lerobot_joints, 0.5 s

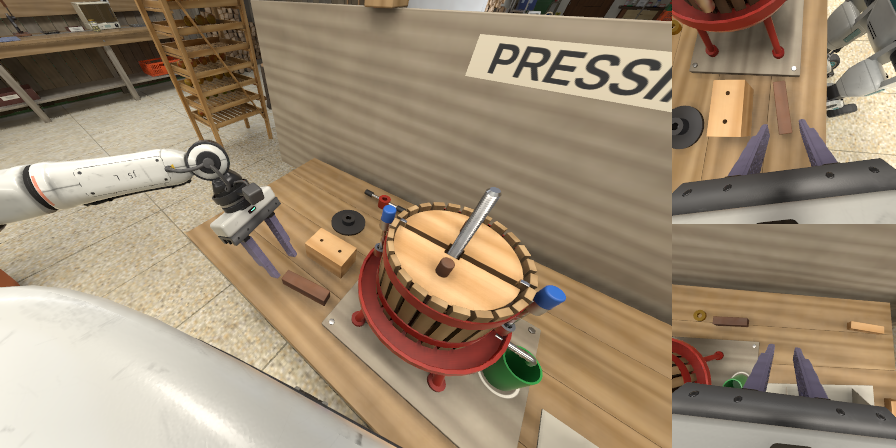R joints 100 82 -77 127 -96 99 64, 409 -385 257, 35 -14 -92, -37 -93 0, 34. L joints 60 77 -68 118 -79 73 -59, 362 259 89, -4 -40 -91, -100 9 0, 54. Torso joints 260. Base. Camera 143 31 529, 63 27 -73, 39 -92 0
{"right_j1.pos": 100.5, "right_j2.pos": 81.9, "right_j3.pos": -77.1, "right_j4.pos": 126.8, "right_j5.pos": -95.6, "right_j6.pos": 98.6, "right_j7.pos": 64.1, "right_grip.pos": 27, "left_j1.pos": 59.8, "left_j2.pos": 77.1, "left_j3.pos": -68.0, "left_j4.pos": 117.9, "left_j5.pos": -78.9, "left_j6.pos": 73.4, "left_j7.pos": -59.0, "left_grip.pos": 42, "t1.pos": 260.3, "forward.pos": 0.0, "left.pos": 0.0, "turn_left.pos": 0.0}

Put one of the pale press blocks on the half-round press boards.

{"right_j1.pos": 94.4, "right_j2.pos": 84.9, "right_j3.pos": -79.9, "right_j4.pos": 119.8, "right_j5.pos": -106.3, "right_j6.pos": 96.7, "right_j7.pos": 74.8, "right_grip.pos": 27, "left_j1.pos": 59.8, "left_j2.pos": 77.0, "left_j3.pos": -68.0, "left_j4.pos": 117.9, "left_j5.pos": -79.0, "left_j6.pos": 73.4, "left_j7.pos": -58.9, "left_grip.pos": 42, "t1.pos": 260.3, "forward.pos": -0.1, "left.pos": 0.0, "turn_left.pos": 0.0}
